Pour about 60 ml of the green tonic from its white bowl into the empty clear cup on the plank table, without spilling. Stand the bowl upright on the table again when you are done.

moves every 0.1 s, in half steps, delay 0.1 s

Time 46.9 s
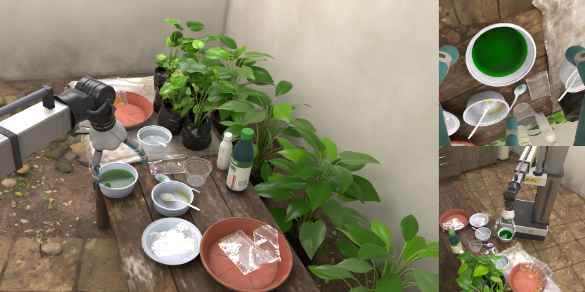C536 R460691481514596526548470583136t500424647i566538646m434538646e438631444

R500552500e503544503
R500556500e502544505
R501556498e503544503
R501550498e500544500
R500538500e498540495
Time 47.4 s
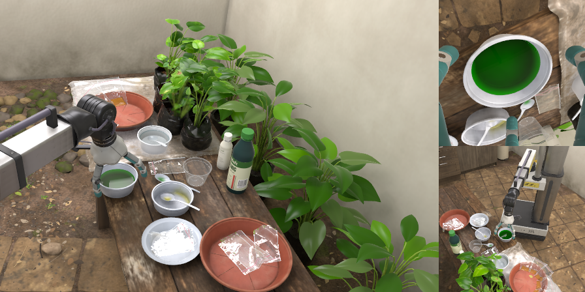C536 R460704481514596525548472583136t500424647i566538646m434538646e439643445

hold
hold
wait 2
Rt500501500
Rt500505500i497498500m503498500
R501500503500498500500t500506500i496497500m504497500
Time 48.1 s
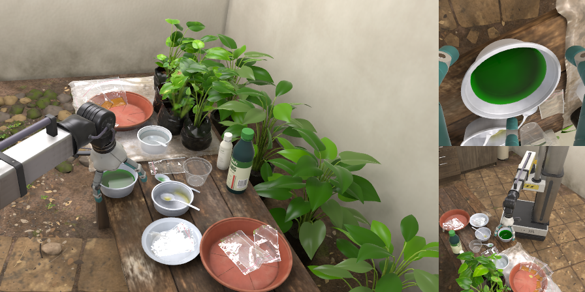C536 R460707481514596526548470583134t500426647i565538647m435538647e438648444

R502500505i496497500m504497500
R502500505i496497500m504497500
R503500503498500499500t500501500i496498500m504498500
R501500503t500501500i496498500m504498500
Rt500502500i495498500m505498500
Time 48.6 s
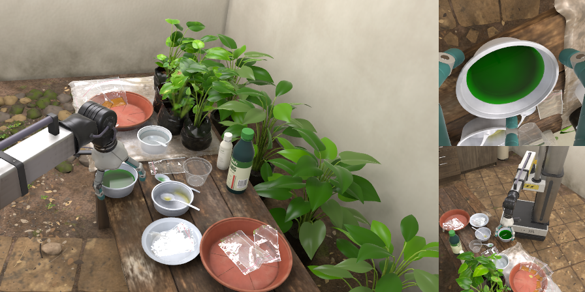C536 R460707482514596525547471583121t500431647i559534647m441534647e439648445

R500500500t500503500i495498500m505498500
Rt500503500i496497500m505497500
Rt500503500i496497500m504497500
Rt500503500i496497500m504497500
Rt500504500i495498500m505497500
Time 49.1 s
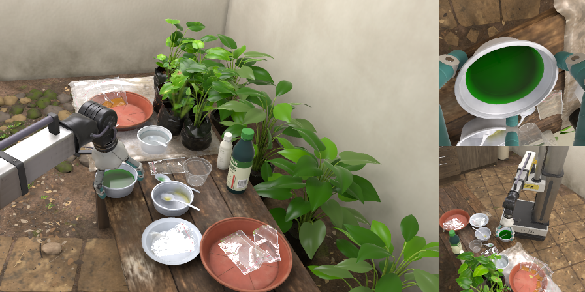C536 R460707482514596525547471583109t500435647i553530646m447530646e439648446

Rt500504500i495498500
Rt500504500i499500500m500500501
Rt500501500i498499500m502499500
Rt500504500i493496500m507496500
Rt500507500i488493500m513493499
